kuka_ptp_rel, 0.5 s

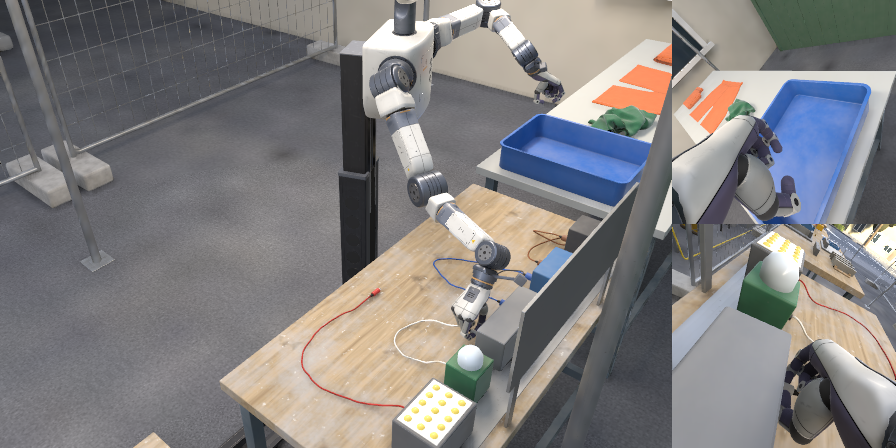R joints 32 27 35 47 -35 -72 86, 466 -724 37, 15 -9 -98, -49 -87 0, 0, tips 16 35 105, 19 57 108, 6 45 63, -10 42 56, -22 41 51. L joints 101 64 -109 123 -129 78 -78, 519 298 272, 5 -8 -100, -83 -56 0, 20, tips 16 -23 106, 17 -71 108, 6 -44 74, -10 -40 66, -21 -39 60. Torso joints 849. Base. Camera 575 -1915 1221, -31 76 -57, 93 36 -3

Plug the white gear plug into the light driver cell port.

R: PTP_REL {A1 3.45, A2 1.34, A3 -1.32, A4 -5.99, A5 -1.48, A6 1.28, A7 2.50}
R: GRIP(0.0)
L: PTP_REL {A1 -0.04, A2 -0.22, A3 0.00, A4 -0.22, A5 0.06, A6 -0.01, A7 0.00}
L: GRIP(20.0)
